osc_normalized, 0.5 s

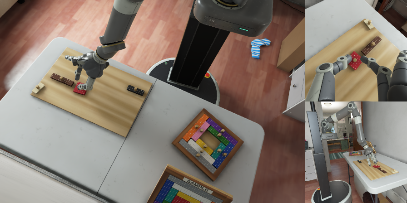R 434 -509 78, 32 -49 -81, -80 -60 5, 25, tips 0 -25 176, 30 122 159, 0 23 178, -30 125 157. Camera 880 -147 1015, -43 -2 -90, -26 96 10

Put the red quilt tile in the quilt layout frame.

[0.001, -0.005, -0.059, 0.001, 0.000, -0.007, 0.67, 0.000, 0.000, 0.000, 0.000, 0.000, 0.000, 0.000, 0.000, 0.000, 0.000, 0.000, 0.000]
